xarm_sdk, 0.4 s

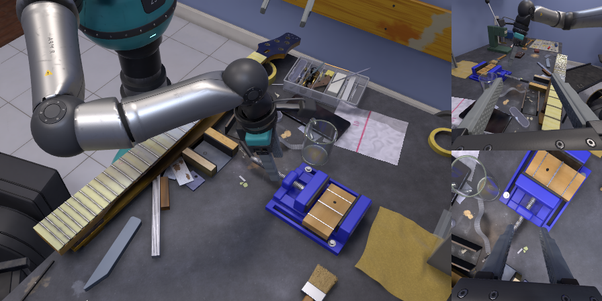R 463 -107 96, 21 22 -95, 43 -90 -11, 42. L 299 173 215, 29 -94 -17, -93 -31 18, 80. Camera 664 -551 719, -37 51 -77, 81 58 0
right.set_servo_cartesian([462.9, -107.1, 96.0, -173.1, -16.3, 23.6])
right.set_gripper_position(449)
left.set_servo_cartesian([299.4, 173.0, 214.5, 134.0, -75.7, -26.3])
left.set_gripper_position(850)

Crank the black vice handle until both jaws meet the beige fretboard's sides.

right.set_servo_cartesian([432.3, -93.0, 93.6, -174.1, -9.8, 8.0])
right.set_gripper_position(364)
left.set_servo_cartesian([299.4, 173.1, 214.5, 134.0, -75.7, -26.3])
